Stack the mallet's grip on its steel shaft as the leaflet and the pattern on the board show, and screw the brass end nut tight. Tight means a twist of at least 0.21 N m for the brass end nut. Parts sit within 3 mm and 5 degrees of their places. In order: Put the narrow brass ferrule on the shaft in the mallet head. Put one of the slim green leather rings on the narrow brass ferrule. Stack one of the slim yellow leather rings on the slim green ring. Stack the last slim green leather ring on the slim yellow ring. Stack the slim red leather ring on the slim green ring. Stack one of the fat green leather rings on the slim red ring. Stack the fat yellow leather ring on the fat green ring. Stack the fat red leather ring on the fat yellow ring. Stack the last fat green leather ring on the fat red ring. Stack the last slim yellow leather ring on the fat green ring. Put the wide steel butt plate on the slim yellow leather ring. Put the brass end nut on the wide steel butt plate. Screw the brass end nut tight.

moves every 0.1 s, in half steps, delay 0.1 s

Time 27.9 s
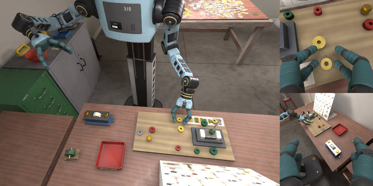C550 R395596389567555451435512425112t519434631i519566631m481566631r481434631e364596486 L545680349477579442407500537034t519524631i519474632m481474631r481525631e539627454

Lt500494498i500510497m500511497r500491498
Lt500494498i500509497m500512497r500491498
hold
L502502501
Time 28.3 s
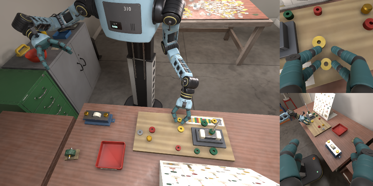C550 R395596389567555451435512425112t519434631i519566631m481566631r481434631e364596486 L545681349477579443407500537015t519516630i519485629m481481630r481519630e539627454

L502496501
L503484500e493502499
L508460496500496500500
L516434490500490500500r500493498
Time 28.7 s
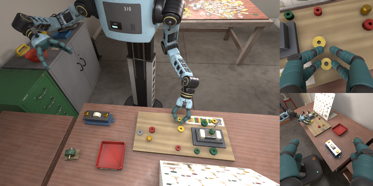C550 R395596389567555451435512425112t519434631i519566631m481566631r481434631e364596486 L545679349477579443407500537011t519514629i519487629m481481630r481519631e539627454

L526410480500486500500
L537396471500482500500e512512469
L547390461500482500500e519516451
L555388457500480500500e528518437
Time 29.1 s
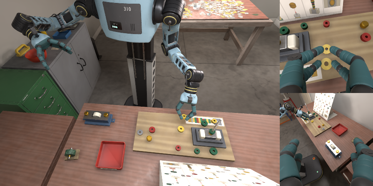C550 R395596389567555451435512425112t519434631i519566631m481566631r481434631e364596486 L550664345482579441404500529010t519514629i519487629m481481630r481519631e540628452

L558392454500482500500e536516427
L559398453500480500500e543514419
L563402451500482500500e547508410
L568406447500482500500e552500404
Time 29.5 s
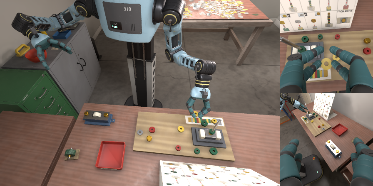C550 R395596389567555451435512425112t519434631i519566631m481566631r481434631e364596486 L560646337489579440402500518010t519514629i519487629m481481630r481519631e545631440

L576416441e561490400
L579430438e575478411
L572458443e576470438
L559484455498498499500
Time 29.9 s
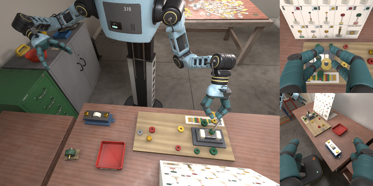C550 R395596389567555451435512425112t519434631i519566631m481566631r481434631e364596486 L572632327492579439401500512010t519514629i519487629m481481630r481519631e555630423

L539500475
hold
L504502498
hold
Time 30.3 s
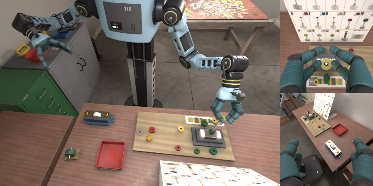C550 R395596389567555451435512425112t519434631i519566631m481566631r481434631e364596486 L579631322493579439401500511010t519514629i519487629m481481630r481519631e563627418

hold
hold
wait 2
L499498504
hold
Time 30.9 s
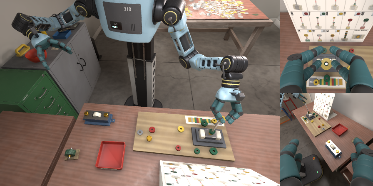C550 R395596389567555451435512425112t519434631i519566631m481566631r481434631e364596486 L579631322493579439401500511010t519514629i519487629m481481630r481519631e563627418

hold
hold
L500506503
L503512503
L503518503
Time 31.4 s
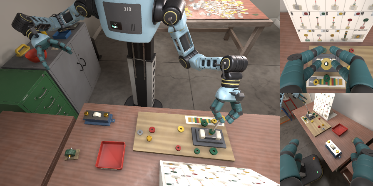C550 R395596389567555451435512425112t519434631i519566631m481566631r481434631e364596486 L578631322493579439401500511010t519514629i519487629m481481630r481519631e563627419

L503520503
L500522503
L500526503
L500534503
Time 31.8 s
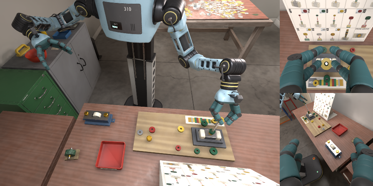C550 R395596389567555451435512425112t519434631i519566631m481566631r481434631e364596486 L579635322493579439401500511010t519514629i519487629m481481630r481519631e562627420

L500548503
L500566503e479510516
L500580503e475512518
L500586503e475510518
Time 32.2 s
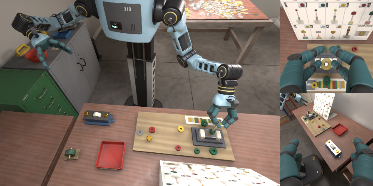C550 R395596389567555451435512425112t519434631i519566631m481566631r481434631e364596486 L578643322493579439401500512010t519514629i519487629m481481630r481519631e560628423

L500580503e479508516
L502566504e483506512
L502548504
L500526503
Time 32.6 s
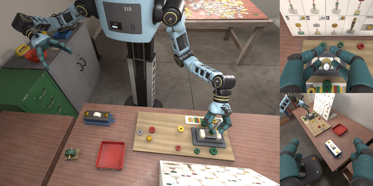C550 R395596389567555451435512425112t519434631i519566631m481566631r481434631e364596486 L579657322493579439401500512010t519514629i519487629m481481630r481519631e556630425

hold
L500502503
hold
hold
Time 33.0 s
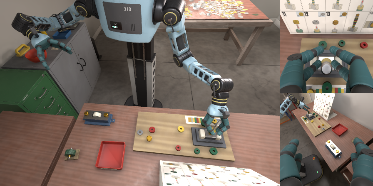C550 R395596389567555451435512425112t519434631i519566631m481566631r481434631e364596486 L578660322493579439401500511010t519514629i519487629m481481630r481519631e555630426

L500496503t500503501i500497501m500504499r500496499
L500492503t500515503i500485503m500491501r500509501
L500474500502502501500t500528502i500471503m500477501r500523501
L498450499t500529500i500469501m500473500r500527500
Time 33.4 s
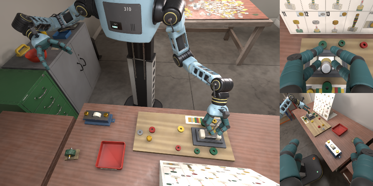C550 R395596389567555451435512425112t519434631i519566631m481566631r481434631e364596486 L578660322493579439401500511018t519518631i519484630m481480631r481520631e555630426

L492420491503504500500e521492474
L481402482503506500500t500509499i500488499e524490458
L462404461503506500500e521486440
L444426445504506501500e514486429
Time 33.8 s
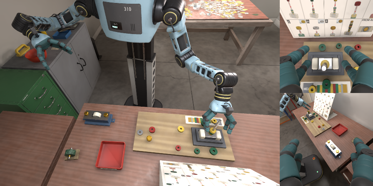C550 R395596389567555451435512425112t519434631i519566631m481566631r481434631e364596486 L577649321492580440401500513075t519546631i519455631m481455631r481545631e559629422

L434478436504506501500e499490435
L434530436503508500500e499492453
L445578447503508500500e502494478
L457604460503508500500e496500492
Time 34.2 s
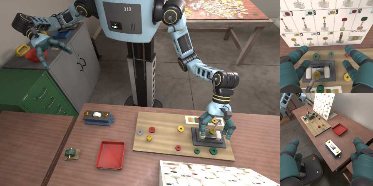C550 R395596389567555451435512425112t519434631i519566631m481566631r481434631e364596486 L567642310490581443401500517077t519547631i519453631m481453631r481546631e560627412

L472620477e484506500
L480622486e476510504
L488610496e478510505
L494588501e483508505
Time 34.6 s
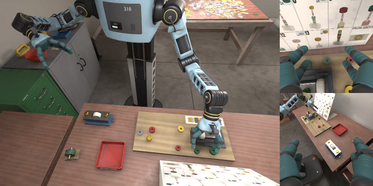C550 R395596389567555451435512425112t519434631i519566631m481566631r481434631e364596486 L560661304488582445402500520077t519547631i519453631m481453631r481547631e558627410

L497556503
hold
hold
hold
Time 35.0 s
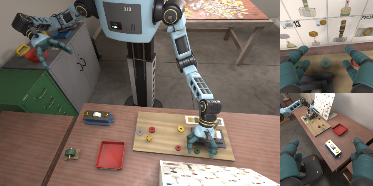C550 R395596389567555451435512425112t519434631i519566631m481566631r481434631e364596486 L560673304488582444402500520077t519547631i519453631m481453631r481547631e556628411

hold
L502516501498500499500t500494500i500506500m500507500r500494500
L502530501t500488500i500512500m500513500r500488500
L502538501t500488500i500512500r500488500
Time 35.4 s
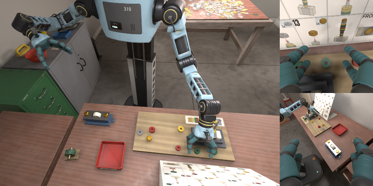C550 R395596389567555451435512425112t519434631i519566631m481566631r481434631e364596486 L560674304488582444402500520072t519544631i519455631m481456631r481544631e556628411

L502534501t500488500i500512500m500512500r500488500
L502528501t500488500i500512500m500512500r500488500
L502518501t500488500i500512500m500512500r500488500
L500510503t500488500i500512500m500512500r500488500
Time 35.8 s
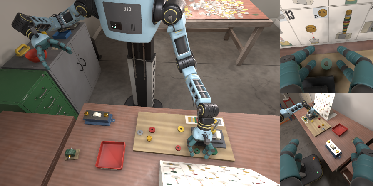C550 R395596389567555451435512425112t519434631i519566631m481566631r481434631e364596486 L560680304488582444402500520042t519529631i519470631m481471631r481530631e556628410

Lt500498500i500503500m500502500r500497500
Lt500496499i500507498m500507498r500491498
Lt500495498i500509497m500509497r500488497
Li500509498m500509498
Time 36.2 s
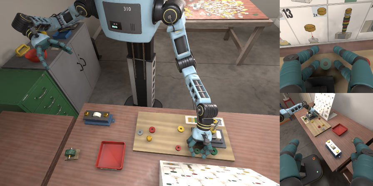C550 R395596389567555451435512425112t519434631i519566631m481566631r481434631e364596486 L559681304488582444402500520026t519521631i519478630m481479630r481524631e555628410

Lt500496499
L503496503t500498500
L503484503
L504454501500498500500m500505499e499502504
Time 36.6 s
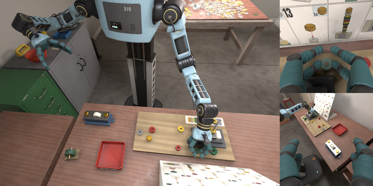C550 R395596389567555451435512425112t519434631i519566631m481566631r481434631e364596486 L560681304488582444402500520014t519516629i519486629m481482630r481519630e555628410

L503422503500496500500e502500504
L505392504500494500500e509498502
L508372506500492500500e530488501
L511364512500492500500e548478498
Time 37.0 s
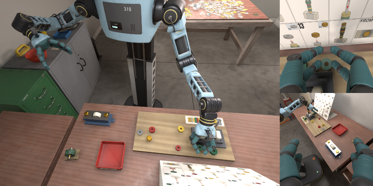C550 R395596389567555451435512425112t519434631i519566631m481566631r481434631e364596486 L560667304490582443402500518013t519516630i519486629m481482630r481519630e556628411

L517362517500492500500e549476496
L525364526500494500500e542478496
L538372536500494500500e535480498
L556392555e533484514
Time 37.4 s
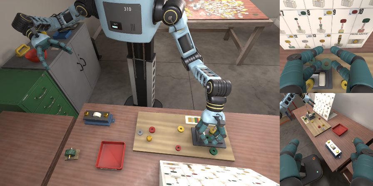C550 R395596389567555451435512425112t519434631i519566631m481566631r481434631e364596486 L564644307493582443401501513013t519516630i519486629m481482630r481519630e563625411

L570420569502496501500e530488530
L573456572e523496542
L565486563e513500544
L541500541
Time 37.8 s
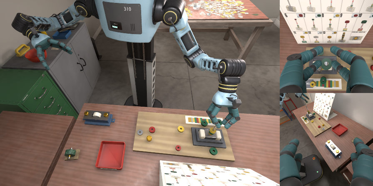C550 R395596389567555451435512425112t519434631i519566631m481566631r481434631e364596486 L574631318494582442401500511013t519516630i519486629m481482630r481519630e568623415

L522502520
hold
hold
L500500503
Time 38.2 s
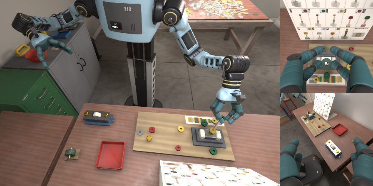C550 R395596389567555451435512425112t519434631i519566631m481566631r481434631e364596486 L578631322494582443401500511013t519516630i519486629m481482630r481519630e569623419

hold
L500502503
L502508501
L500516500
L502520501
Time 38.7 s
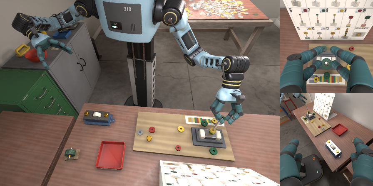C550 R395596389567555451435512425112t519434631i519566631m481566631r481434631e364596486 L578632322494582443401500511013t519516630i519486629m481482630r481519630e569623419

L500522503
L502524504
L500534503
L500550503e483510515
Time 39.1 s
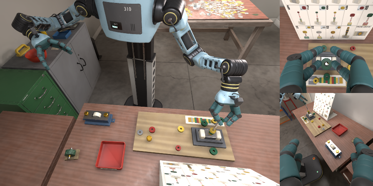C550 R395596389567555451435512425112t519434631i519566631m481566631r481434631e364596486 L578636322494582443401500511013t519516630i519486629m481482630r481519630e568624421

L500570500e478514518
L500590503e472516521
L500590503e475514521
L500576503
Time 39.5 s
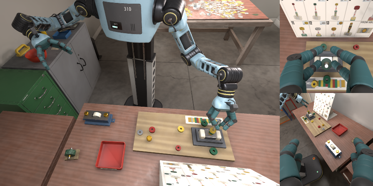C550 R395596389567555451435512425112t519434631i519566631m481566631r481434631e364596486 L579647321494582443401500511013t519516630i519486629m481482630r481519630e565626423

L500552503
hold
hold
L500500503
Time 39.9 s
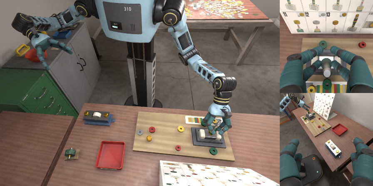C550 R395596389567555451435512425112t519434631i519566631m481566631r481434631e364596486 L579658321494582443401500511013t519516630i519486629m481482630r481519630e563627426

hold
hold
L502498501t500503501i500497501m500502499r500497500
L500492500500502500500t500514502i500485502m500490501r500510501
L498472496499504502500t500526502i500472503m500476502r500523502
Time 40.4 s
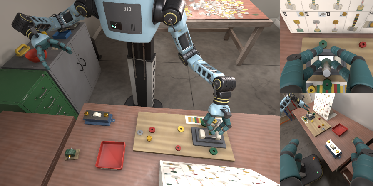C550 R395596389567555451435512425112t519434631i519566631m481566631r481434631e364596486 L579658322494582443401500511016t519517630i519485629m481481630r481519630e563627426

L493450487499508502500t500527501i500470502m500473501r500527501
L479434460499514502500i500479500e519488451
L460434434500518500500t500509499i500489499r500511499e518484424
L436454417500518500500e507486413
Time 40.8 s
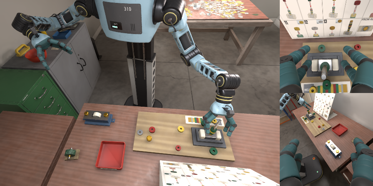C550 R395596389567555451435512425112t519434631i519566631m481566631r481434631e364596486 L576649317490582443401500517073t519545632i519456632m481456632r481544632e565626422

L416482416500518500500e493488420
L398512435500518500500e478498444
L389536459498520499500e467508468
L385556489497520500500e463518495
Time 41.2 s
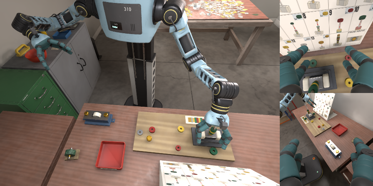C550 R395596389567555451435512425112t519434631i519566631m481566631r481434631e364596486 L559648303484582446404500529077t519547631i519453631m481453631r481547631e563624407

L387570509497518500500e460524514
L399586526499514502500e459526531
L414596533e459526538
L440594529e467520535
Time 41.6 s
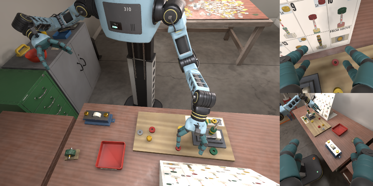C550 R395596389567555451435512425112t519434631i519566631m481566631r481434631e364596486 L543660305480582446407501536077t519547631i519453631m481453631r481547631e558627409

L464582522e474514525
L484552513
hold
hold
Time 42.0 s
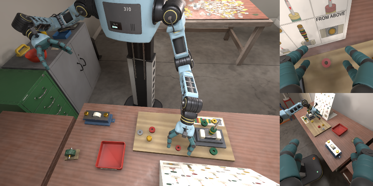C550 R395596389567555451435512425112t519434631i519566631m481566631r481434631e364596486 L537672308479582446407500537077t519547631i519453631m481453631r481547631e554630414

hold
hold
L502516501t500494500i500506500m500505500r500494500
L502530501t500488500i500512500m500511500r500488500
L502538501t500488500r500488500
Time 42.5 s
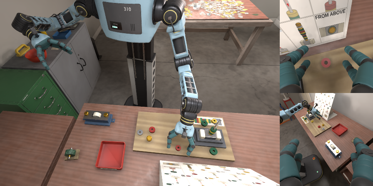C550 R395596389567555451435512425112t519434631i519566631m481566631r481434631e364596486 L537674308479582447407500537072t519544631i519456631m481455631r481545631e553630414

L502536501t500488500i500512500m500511500r500488500
L502528501t500488500i500512500m500512500r500488500
L500520503t500488500i500512500m500512500r500488500
Lt500488500i500512500m500512500r500488500
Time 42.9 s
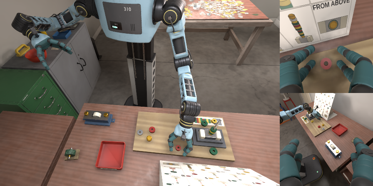C550 R395596389567555451435512425112t519434631i519566631m481566631r481434631e364596486 L537680308479582447407500537042t519529631i519470631m481469632r481530631e553630414

L500506503t500495500i500511500m500513500r500489500
Lt500495500i500506500m500506500r500494500
Lt500497500i500504500m500507499r500494500
Lt500497499i500504499m500505498r500496499
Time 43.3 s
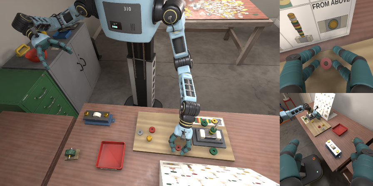C550 R395596389567555451435512425112t519434631i519566631m481566631r481434631e364596486 L537680308479582446407501537022t519519631i519481631m481476632r481521631e553630414

L502504501t500495498i500509497m500511497r500490497
L502498501t500495498i500509497m500510497r500490497
L504486501t500496499
L513458503500496500500e501500506
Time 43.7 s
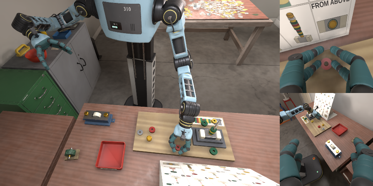C550 R395596389567555451435512425112t519434631i519566631m481566631r481434631e364596486 L536680308479582447407500537010t519514629i519488629m481481630r481518631e553630414

L521430506500490500500t500504502i500493503m500501501r500499501
L534406512500486500500t500504502i500492503m500502501
L546394517500482500500i500493502e520494511
L559388519500482500500e524492509
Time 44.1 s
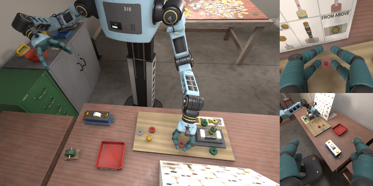C550 R395596389567555451435512425112t519434631i519566631m481566631r481434631e364596486 L540669310482582445405500532016t519517631i519484631m481480632r481519632e554630416

L568390521500480500500m500504499r500497499e525492505
L572394522500482500500e528490500
L576398523500482500500m500504499r500496499e528488497
L581402527500482500500r500496499
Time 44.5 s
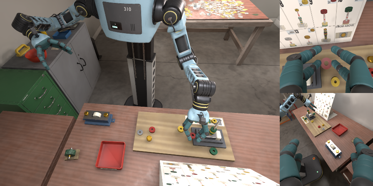C550 R395596389567555451435512425112t519434631i519566631m481566631r481434631e364596486 L551650313488582444402500521018t519517631i519482631m481481632r481519632e558629417

L587404529501482498500m500505499
L593414532501486498500r500495498
L600428532m500505498e535482495
L591458530
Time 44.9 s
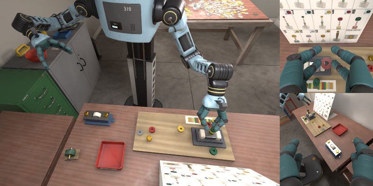C550 R395596389567555451435512425112t519434631i519566631m481566631r481434631e364596486 L566635318493582443401500512018t519517631i519482631m481481632r481519632e564626417

L575486525r500495498
L547500518500500500500m500506498
L524502509r500494498
hold
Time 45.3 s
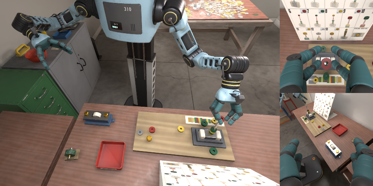C550 R395596389567555451435512425112t519434631i519566631m481566631r481434631e364596486 L578631322493582443401500512019t519517631i519482631m481481631r481519631e568624418

hold
hold
L500506503m500507498r500493498
L500512503
L500518503
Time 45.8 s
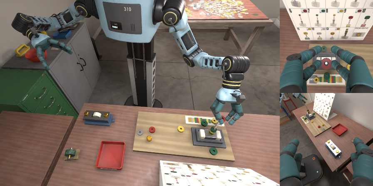C550 R395596389567555451435512425112t519434631i519566631m481566631r481434631e364596486 L578632322493582443401500512019t519517631i519482631m481481631r481519631e568624419

L500520503
L500522503m500508497
L500526503r500492498
L500538503500498500500
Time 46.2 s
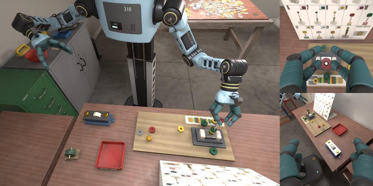C550 R395596389567555451435512425112t519434631i519566631m481566631r481434631e364596486 L578636322493582443401500512019t519517631i519482631m481481631r481519631e567624420

L500554503e481510513
L502572504e476512517
L502582504500500500500m500508498e475512518
L500574503r500491498e482510516
